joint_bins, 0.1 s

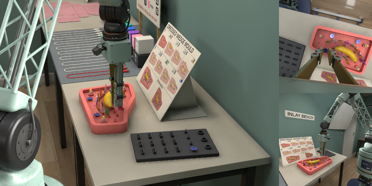R joints 37 34 116 0 30 -130, 570 -402 899, 0 0 -100, 100 7 0, 22. Torso joints 76. Base. Camera -959 -50 1653, 87 -25 -42, -28 -96 0

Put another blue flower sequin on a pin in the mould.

128 128 128 128 128 128 27 128 128 128 128
